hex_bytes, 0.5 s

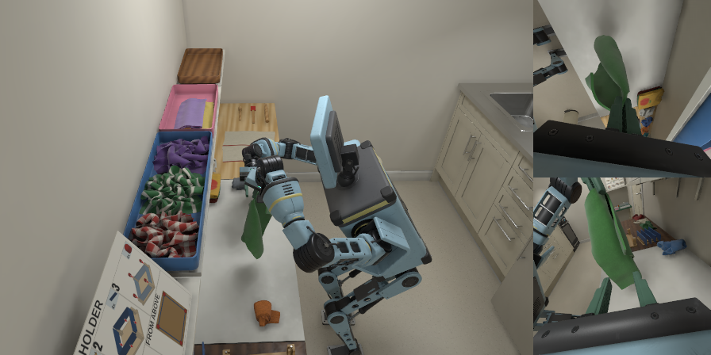R -40 1070 1241, 4 35 -93, -100 1 -4, 38. L -22 951 1093, -22 91 36, -90 -33 28, 3. Base. Camera 1348, 1 62 78, 100 -2 0

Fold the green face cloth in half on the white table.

A008C388C80776F80FB08800800800800800800F54800800800
